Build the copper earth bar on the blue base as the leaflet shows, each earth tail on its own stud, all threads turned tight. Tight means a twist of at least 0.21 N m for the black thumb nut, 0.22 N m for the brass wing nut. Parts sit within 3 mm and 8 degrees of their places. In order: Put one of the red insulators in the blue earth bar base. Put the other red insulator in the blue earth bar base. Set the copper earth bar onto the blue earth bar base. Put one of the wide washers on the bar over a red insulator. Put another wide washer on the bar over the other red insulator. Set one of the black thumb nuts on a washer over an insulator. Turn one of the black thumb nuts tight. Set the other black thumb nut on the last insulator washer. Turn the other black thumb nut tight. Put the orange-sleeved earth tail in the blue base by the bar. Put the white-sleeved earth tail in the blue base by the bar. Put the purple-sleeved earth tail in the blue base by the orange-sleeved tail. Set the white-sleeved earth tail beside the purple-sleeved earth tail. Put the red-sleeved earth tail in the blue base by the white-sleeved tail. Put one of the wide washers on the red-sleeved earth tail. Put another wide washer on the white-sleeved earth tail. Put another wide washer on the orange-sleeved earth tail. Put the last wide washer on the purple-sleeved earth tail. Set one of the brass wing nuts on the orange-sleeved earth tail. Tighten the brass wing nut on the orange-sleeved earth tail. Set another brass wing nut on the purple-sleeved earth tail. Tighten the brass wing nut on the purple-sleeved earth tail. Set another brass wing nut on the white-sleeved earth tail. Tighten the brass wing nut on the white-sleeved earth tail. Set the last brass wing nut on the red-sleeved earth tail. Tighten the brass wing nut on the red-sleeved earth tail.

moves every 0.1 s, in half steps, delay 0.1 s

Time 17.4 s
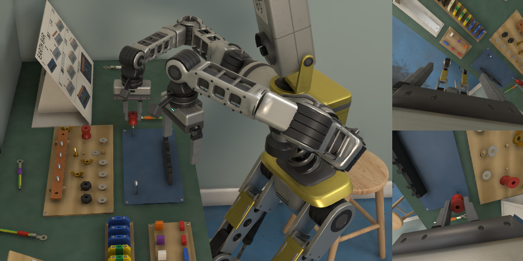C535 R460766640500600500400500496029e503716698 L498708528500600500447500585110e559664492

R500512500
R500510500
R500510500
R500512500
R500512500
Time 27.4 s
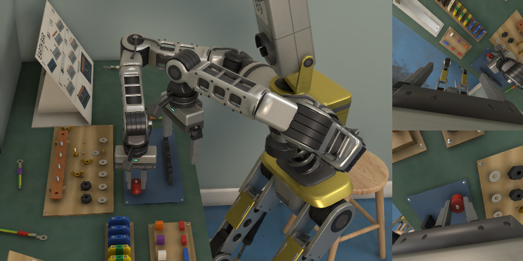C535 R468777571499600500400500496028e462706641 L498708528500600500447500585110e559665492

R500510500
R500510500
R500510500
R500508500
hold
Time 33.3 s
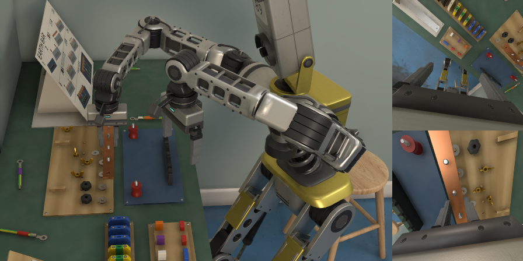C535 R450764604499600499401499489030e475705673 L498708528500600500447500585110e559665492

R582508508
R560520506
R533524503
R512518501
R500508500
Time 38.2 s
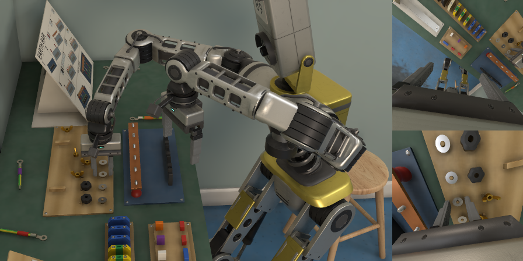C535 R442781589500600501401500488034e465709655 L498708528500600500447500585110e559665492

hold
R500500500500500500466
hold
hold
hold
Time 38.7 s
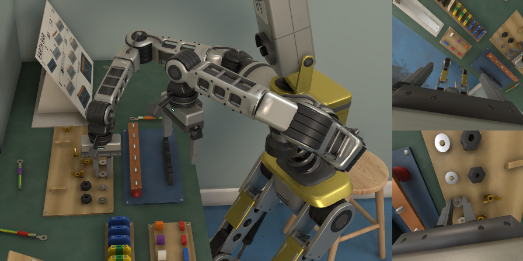C535 R442781589500600501401500488023e465709655 L498708528500600500447500585110e559665492

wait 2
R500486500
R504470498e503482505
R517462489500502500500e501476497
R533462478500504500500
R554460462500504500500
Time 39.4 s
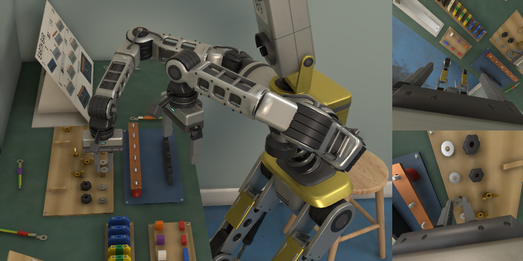C535 R444775587500600501401500489023e466706655 L498708528500600500447500585110e559665492

R571462451500506500500
R577466445500506500500
R577474445502506499500
R566488453502506499500
R549502465
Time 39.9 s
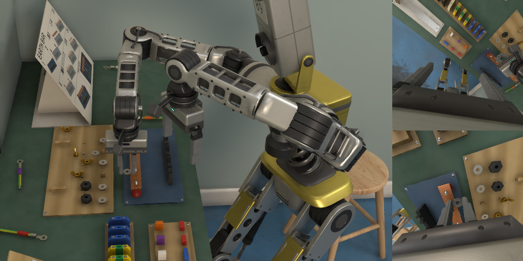C535 R464766573499600502400499495023e463701644 L498708528500600500447500585110e559664492

R526514481499502498500
R508518494
R500512500
hold
hold
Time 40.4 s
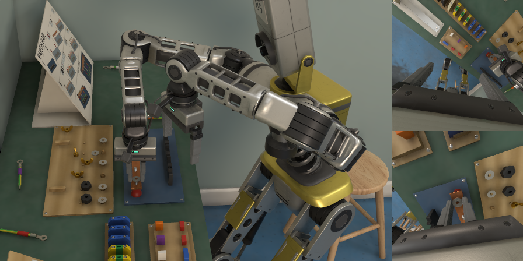C535 R468769571500600501400500496023e463702641 L498708528500600500447500585110e559664492

R500502500
R500504500
R499508503499500503500
R499510503
R500510500
R499510498
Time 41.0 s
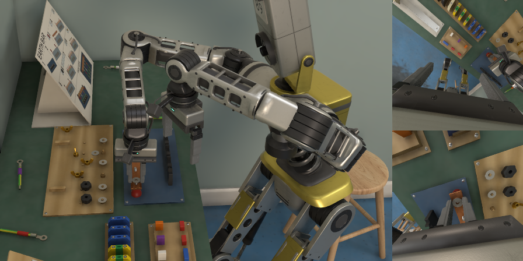C535 R468771571499600501400499496023e463703641 L498708528500600500447500585110e559664492

R500514500
R500510500
hold
hold
R500502500500500500511
hold
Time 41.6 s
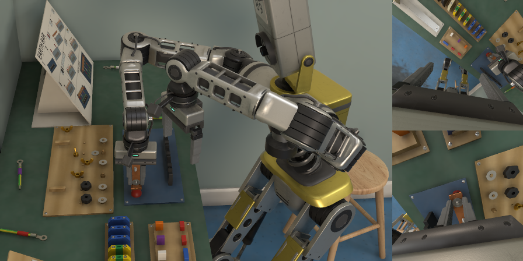C535 R468773571499600501400499496023e463704641 L498708528500600500447500585110e559664492

hold
hold
hold
hold
R500486500e502486499
R497472504500498500500
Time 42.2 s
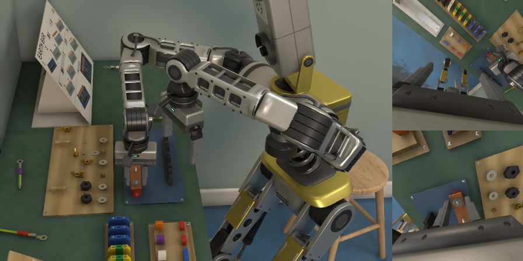C535 R468773571499600501400499496034e463704641 L498708528500600500447500585110e559665492

R480466522500488500500
R459472547499478498500
R437484572499468498500
R422496592500460500500
R415510600500456500500
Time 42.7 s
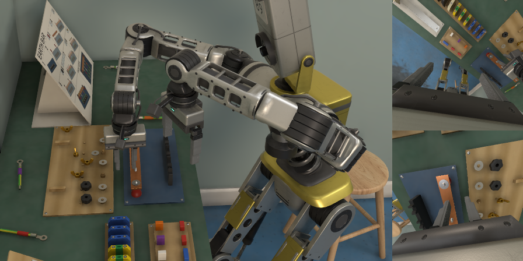C535 R455766585499600500404499474034e466703656 L498708528500600500447500585110e559665492

R418522596500456500500
R434534576501464502500e520514546
R456538553503472501500e511510526
R477534526503484501500e505508509 Le499504498
R493526508500494500500
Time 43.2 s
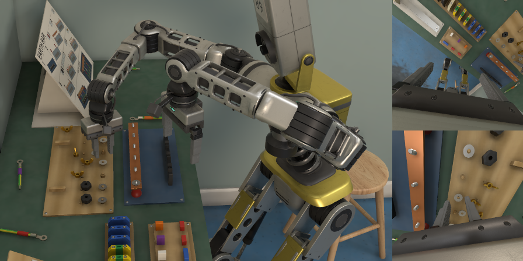C535 R440774603500600500415500447034e471707667 L498708528500600500447500585110e559664492

hold
hold
hold
hold
R501516497
R501530497
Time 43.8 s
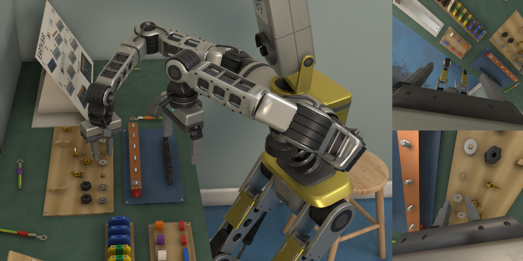C535 R440776603499600500415499447034e471708667 L498708528500600500447500585110e559665492

R500528500
R500516500
R500508500
R500506500
hold
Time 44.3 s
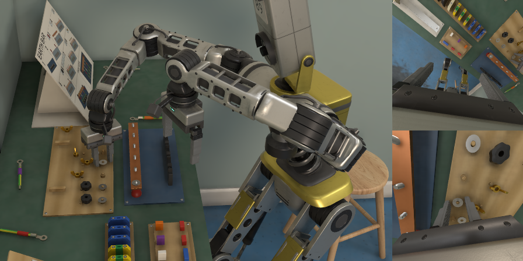C535 R440781603500600500415500447034e470709666 L498708528500600500447500585110e559665492

hold
R500498500500500500466
hold
R499500498
hold
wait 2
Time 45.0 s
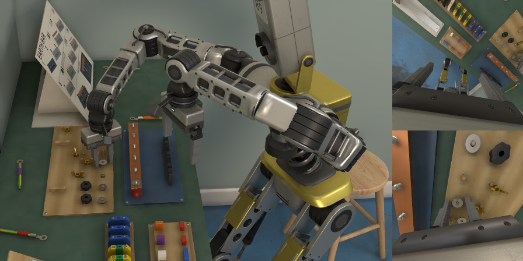C535 R440782603500600500415500447022e470709666 L498708528500600500447500585110e559665492

hold
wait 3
R500486500
R503470505500502500500
R512458523500512500500
R526454549502522499500
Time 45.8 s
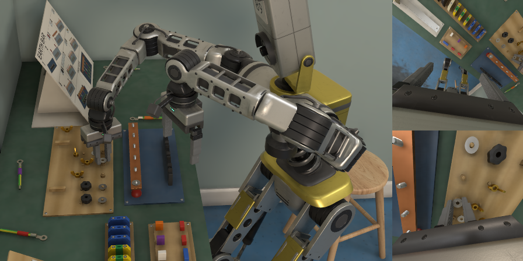C535 R441777604499600500415499448022e472708669 L498708528500600500447500585110e559665492

R541454580502532499500
R552458601500540500500
R560466613500544500500
R560476613501542497500
R550494593501536497500
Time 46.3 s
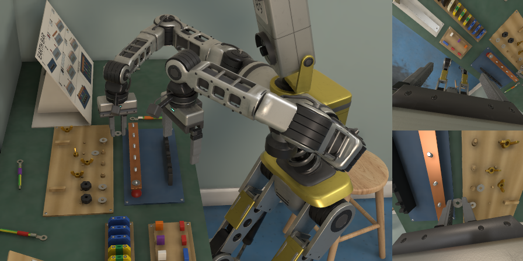C535 R453766628499600500402499479022e493712692 L498708528500600500447500585110e559665492

R537510569502528499500
R521520539502516499500e541516521
R507520512e515512508
R500514500
hold
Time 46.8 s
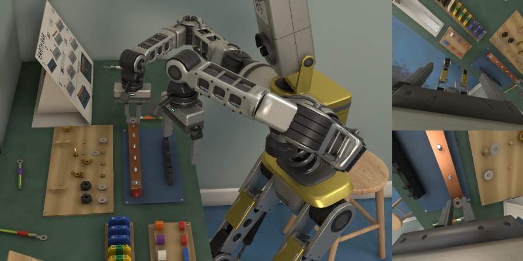C535 R460769640500600500400500496022e503716698 L498708528500600500447500585110e559665492

hold
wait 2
R498504501
R498506501
R500510500
R502512499
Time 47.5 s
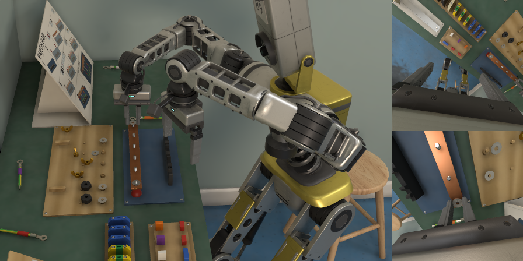C535 R460770640500600500400500496022e503716698 L498708528500600500447500585110e559665492

R503512501
R501508502
hold
hold
R500500500500500500513
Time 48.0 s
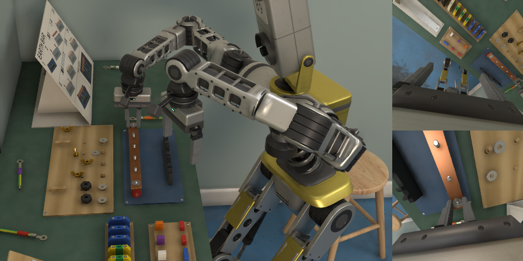C535 R460773640500600500400500496022e503716698 L498708528500600500447500585110e559665492

hold
hold
hold
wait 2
R499486498
R497470495500498500507
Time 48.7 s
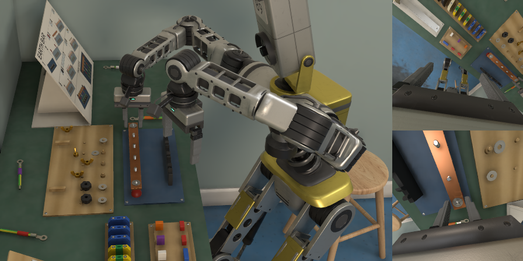C535 R460772640500600500400500496035e503715698 L498708528500600500447500585110e559665492

R490462473500482500500
R482460446500464500500
R473468415500448500500
R463478393500440500500
R460490379500434500500
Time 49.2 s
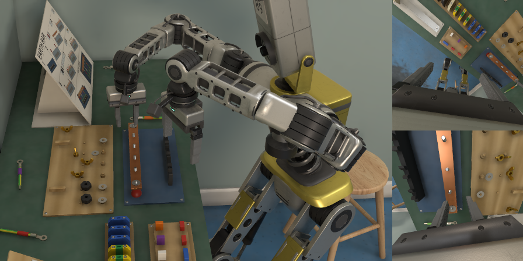C535 R454763623500600500408500461042e487710687 L498708528500600500447500585110e559665492

R459496372500432500500e410460396
R459500372500432500500
R457504373498432501500
R457512373498432501500
R457516373498432501500
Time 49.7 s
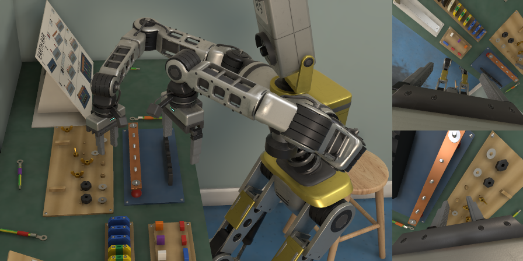C535 R444763592500600501444500417042e469703663 L498708528500600500447500585110e559665492

R459522377498432501500
R460530387498434501500
R468540411498444501500
R477546440498458501500
R487538471499476503500
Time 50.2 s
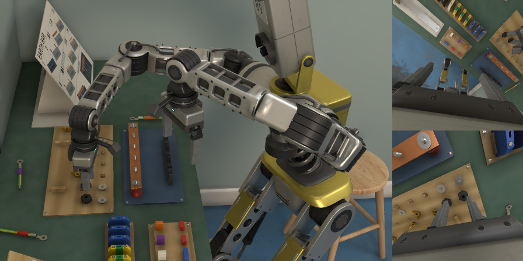C535 R434772562501600500501500400042e462708628 L498708528500600500447500585110e559665492

R494526492
R498512501
hold
hold
hold
R498518501
